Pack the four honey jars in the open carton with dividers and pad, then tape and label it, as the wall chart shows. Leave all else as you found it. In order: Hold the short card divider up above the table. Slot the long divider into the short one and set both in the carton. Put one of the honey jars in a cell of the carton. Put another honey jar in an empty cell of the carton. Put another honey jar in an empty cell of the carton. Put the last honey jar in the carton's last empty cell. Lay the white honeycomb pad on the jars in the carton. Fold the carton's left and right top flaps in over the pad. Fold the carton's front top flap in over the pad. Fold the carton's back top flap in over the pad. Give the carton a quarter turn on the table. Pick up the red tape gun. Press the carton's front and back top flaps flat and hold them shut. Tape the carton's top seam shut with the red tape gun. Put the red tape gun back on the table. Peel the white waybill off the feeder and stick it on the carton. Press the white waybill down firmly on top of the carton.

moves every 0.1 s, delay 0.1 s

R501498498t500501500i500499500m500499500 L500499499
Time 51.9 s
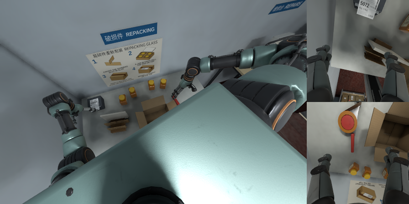C565 R554657341500600500417500445126t500425646i512574647m488574647e616557313 L387671299500600500583500555126t500575645i512426647m488426647e430620233

Rt500509500i500491500m500491500
Rt500512500i500488500m500488500
Rt500511500i500489500m500489500
Rt500508499i500490499m500490499
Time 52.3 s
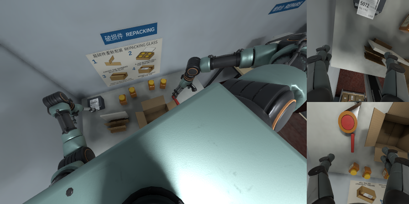C565 R554657341500600500417500445109t500436646i512562647m488562647e615557314 L387671299500600500583500555126t500575645i512426647m488426647e430620233

Rt500507500i500489500m500489500
Rt500506500i500489500m500489500
Rt500506500i500488500m500488500
Rt500507500i500489500m500489500
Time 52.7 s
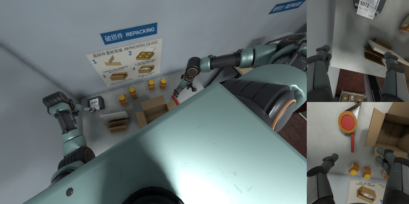C565 R554657341500600500417500445091t500443646i512551647m488551647e615557314 L387671299500600500583500555126t500575645i512426647m488426647e430620233

Rt500508500i500489500m500489500
Rt500508500i500488500m500488500
Rt500509500i500488500m500488500
Rt500509500i500488500m500488500
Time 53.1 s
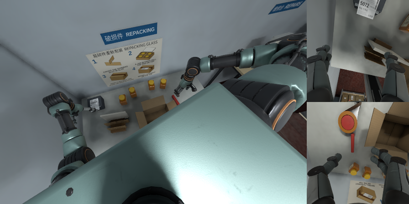C565 R554657341500600500417500445065t500453646i512536647m488536647e615557314 L387671299500600500583500555126t500575645i512426647m488426647e430620233

Rt500509500i500488500m500488500
Rt500511500i500487500m500487500
Rt500512500i500493500m500493500
Rt500512500i500494500m500494500
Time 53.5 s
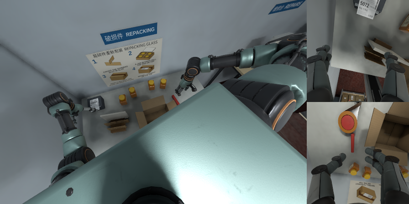C565 R554657341500600500417500445039t500466646i512522647m488522647e615557314 L387671299500600500583500555126t500575645i512426647m488426647e430620233

Rt500513500i500496500m500496500
Rt500503499i500496499m500496499
Rt500510497i500491497m500491497
Rt500503499i500498499m500498499
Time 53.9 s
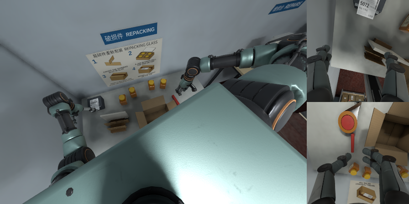C565 R554657341500600500417500445026t500475645i512518646m488518646e615557314 L387671299500600500583500555126t500575645i512426647m488426647e430620233

Rt500510498i500495499m500495499
Rt500501501i500504501m500504501
Rt500502500i500499500m500499500
Rt500498501i500504501m500504501
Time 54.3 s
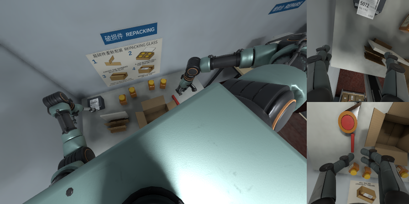C565 R554657341500600500417500445018t500482645i512516646m488516646e615557314 L387671299500600500583500555126t500575645i512426647m488426647e430620233

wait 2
Rt500499501 B500499499
B497491493
B493478482
B487464470
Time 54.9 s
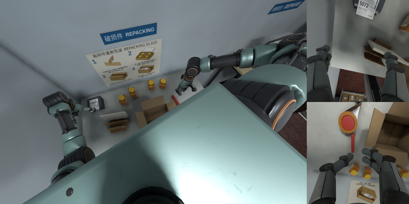C565 R555657342501600500417501445021t500480646i512518646m488518646e620557314 L388672299501600500583500555126t500575645i512426647m488426647e434620235

B483453461
B481446455
R506499499 B479442452
B480445455
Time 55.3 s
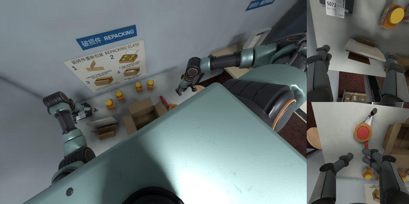C565 R554657341500600500417500445021t500480646i512518646m488518646e620557312 L387671299500600500583500555126t500575645i512426647m488426647e434620235

L497500497 B483453461
B488465470
B493479481
hold
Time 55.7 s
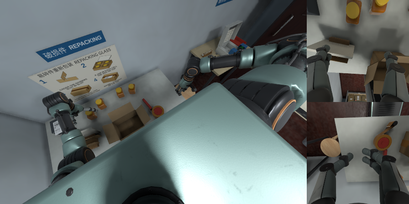C565 R552657341499600500417499445021t500480646i512518646m488518646e613557313 L385671298499600499583501555126t500575645i512426647m488426647e427620232

hold
hold
hold
hold
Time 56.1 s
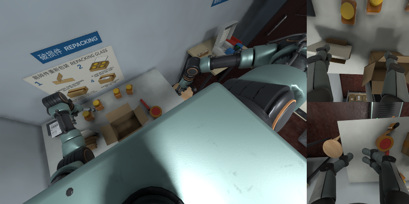C565 R553657341500600500417500445021t500480646i512518646m488518646e616557314 L386672299500600500583500555126t500575645i512426647m488426647e430620233

hold
hold
hold
hold
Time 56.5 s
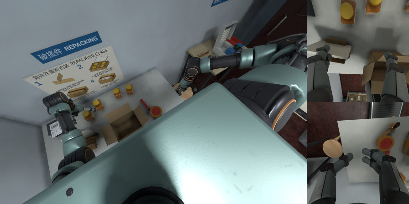C565 R553657341500600500417500445021t500480646i512518646m488518646e615557313 L386671299500600500583500555126t500575645i512426647m488426647e430620233

hold
L496499488500496499500t500497500i500503500m500503500
L494498476500490498500t500497501i500502501m500502501
L489498461499482496500t500489504i500509503m500509503
